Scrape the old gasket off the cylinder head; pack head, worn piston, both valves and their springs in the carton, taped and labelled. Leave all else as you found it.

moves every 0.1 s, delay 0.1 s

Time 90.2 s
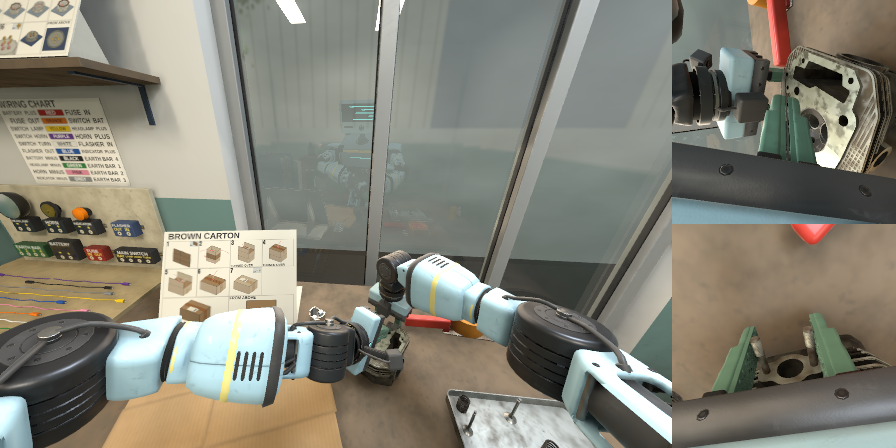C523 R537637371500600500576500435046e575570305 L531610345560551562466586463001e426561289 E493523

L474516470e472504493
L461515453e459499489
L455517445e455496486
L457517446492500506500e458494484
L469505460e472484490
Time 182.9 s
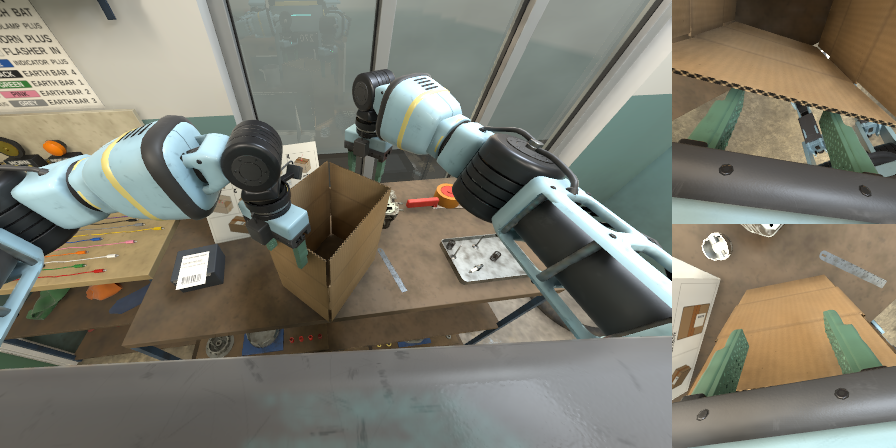C547 R519596379500600497582498443070e557547314 L477595314503600500583498444070e399550298 E497547

R482504475493499505500 L518505527507500495500
R482510474494500504500 L519510528506500496500
R481517474496500503500 L517516526504500498500
R483523477 L515523523502500499500
R484526479 L514526521
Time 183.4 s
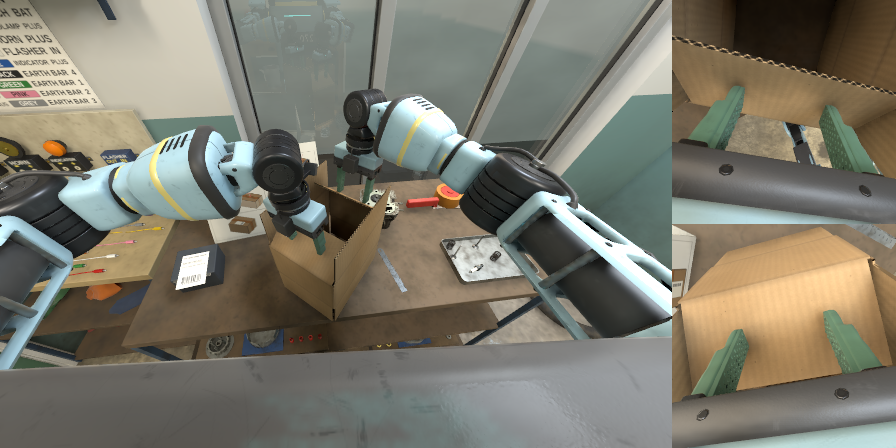C547 R511603366494599488582498443070e563554314 L486601327508599509583498444070e405554301 E497547

R488529483500499499500 L510529516500501500500
R493532489502499498500 L506531510498501501500e512511503
R499533500504500497500 L500532500495501503500
R506532510506500495500 L494530490493500504500
R512525519506500495500 L488525481493500504500
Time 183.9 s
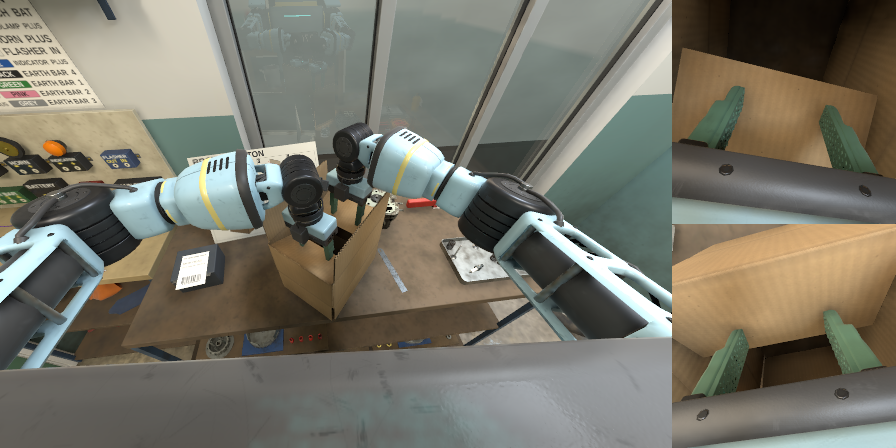C547 R508618361497600493582498443070e565563312 L489616331504600504583499444070e412560303 E497547

R516519523504500497500 L485519476495500502500
R513510516 L488511482497500501500
R505504506501500499500
hold
R500499500 L501499500
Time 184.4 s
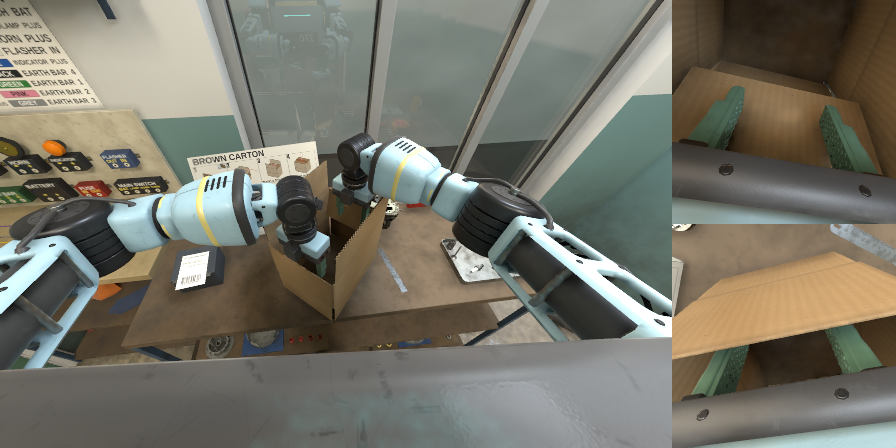C547 R512624368501600498582498443070e563566312 L485622324501600499582498443070e409564301 E497547

R493493491499500501500 L506494510501500499500
R487486481498500502500 L512487519502500498500
R486479480496500503500e505492501 L514479520504500497500
R489474484494500504500 L511474516506499496500
R493469491494500504500 L506469509506499496500
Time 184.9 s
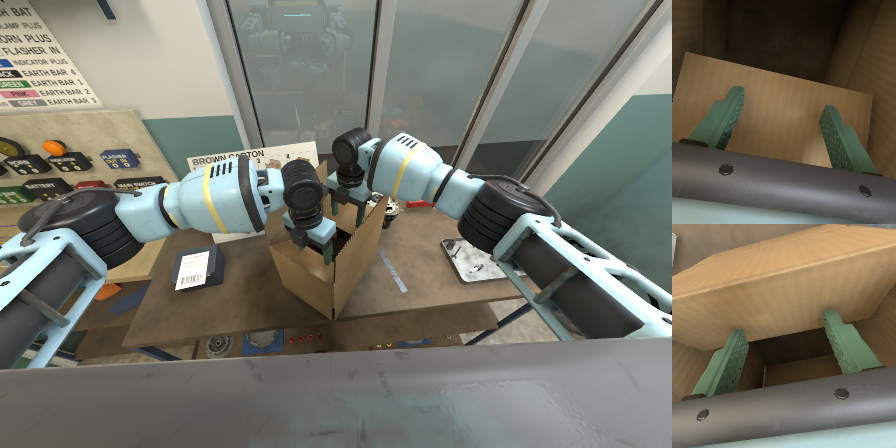C548 R507617361498600494582498443070e565564312 L489616331505600504582498443070e412562302 E497547

R497467496495500503500 L502467503504500497500
R499460499497500502500 L501460501503500498500e496478502
R500455499 L501455501502500499500
R500451499 L501451500
R500452498499501500500 L500452501500501499500
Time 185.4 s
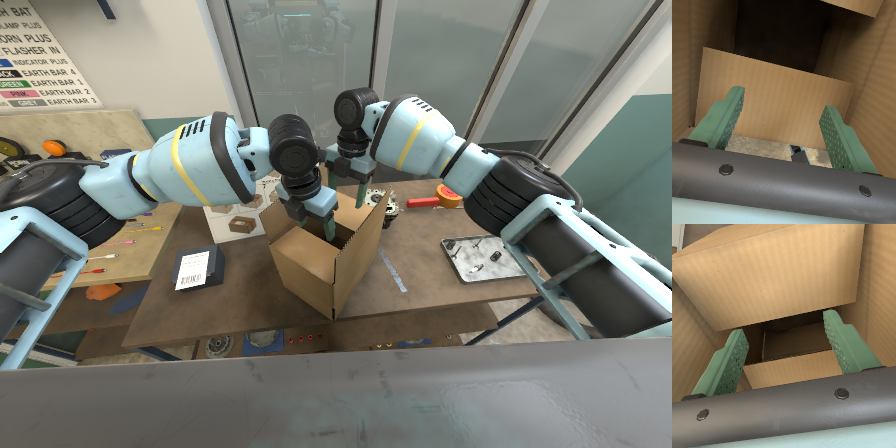C548 R506596359494599488582498443070e565556313 L490594333509599510582498443070e411552303 E497547

R503460494499506501500e507477500 L497460506500507498500
R506470488499514502500e522481499 L494470512500514498500
R510482482499525504500e536494497 L490482520501524497500
R512493476498533506500e544508494 L487493525501533495500
R514498473498537506500e547514491 L486499528502537494500
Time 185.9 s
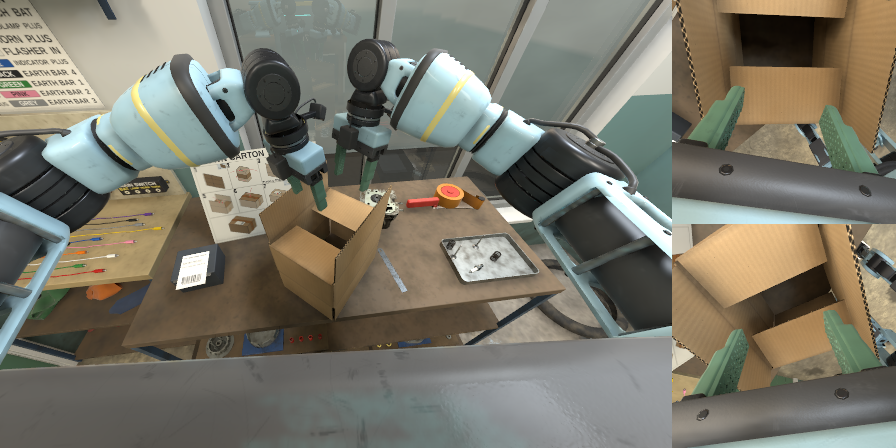C547 R509580353486599490563501423070e573546313 L487578339515599507564495423070e410543303 E497547

R514500471498539506500e545514488 L485501528502539494500
R514501471498539506500e543512486 L484502528502539494500
R515501472498538506500 L484500528503538494500
R516502473497537506500 L484502527503537495500
R515501474498536506500 L484501526503536495500
